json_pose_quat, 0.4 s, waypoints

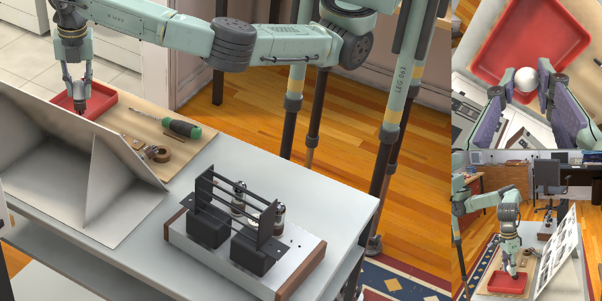R 587 -506 81, 0 0 -100, -55 84 0, 26. Base. Camera 1631 356 1037, -69 -32 -65, -45 89 4
{"arm": {"position": [0.587, -0.506, 0.081], "rotation": [0.001, -0.286, 0.958, -0.002], "gripper": 0.026}, "base": [0.000, 0.000, 0.000]}

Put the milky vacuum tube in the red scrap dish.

{"arm": {"position": [0.564, -0.520, 0.052], "rotation": [-0.002, -0.288, 0.958, 0.000], "gripper": 0.024}}
